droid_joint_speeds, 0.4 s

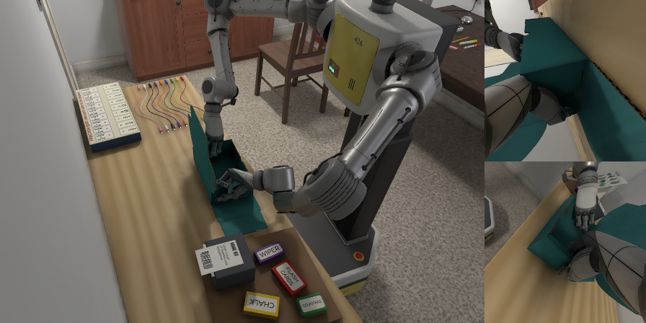R joints 68 59 -111 117 21 -19 25, 527 -140 34, 28 -8 -96, 8 100 -5, 6, tips 18 47 134, 25 68 133, 7 69 133, -11 47 59. L joints 66 42 -123 104 -44 -56 64, 568 80 26, 86 10 -49, -11 99 1, 0, tips 17 -42 133, 26 -57 134, 6 -55 134, -11 -46 60. Torso joints 757. Base. Camera 779 806 911, -27 -67 -69, -94 35 3

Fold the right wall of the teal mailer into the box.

[-0.01, 0.00, 0.00, 0.00, -0.01, 0.00, 0.00, 1.00, -0.003, -0.018, 0.010, 0.000, 0.008, 0.004, 0.000, 0.008, 0.003, 0.000, 0.000, 0.000, 0.00, 0.00, 0.00, 0.00, 0.00, 0.00, 0.00, 1.00, 0.000, 0.000, 0.000, 0.000, 0.000, 0.000, 0.000, 0.000, 0.000, 0.000, 0.000, 0.000, 0.000, 0.000, 0.000, 0.000]
